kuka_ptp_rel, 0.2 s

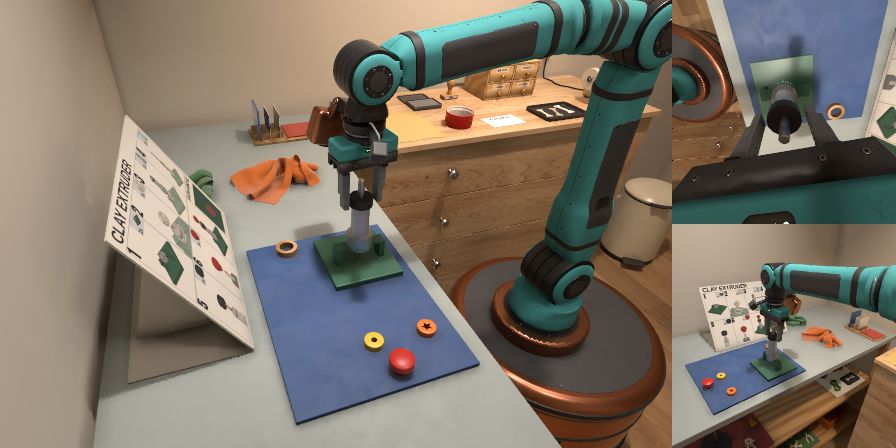R joints 0 -2 99 0 83 85, 639 4 163, -1 0 -100, 99 10 -1, 56. Camera 909 615 578, -28 -77 -58, -94 34 1

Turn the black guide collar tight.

PTP_REL {A1 -0.04, A2 -0.10, A3 0.10, A4 0.23, A5 -0.30, A6 -22.77}
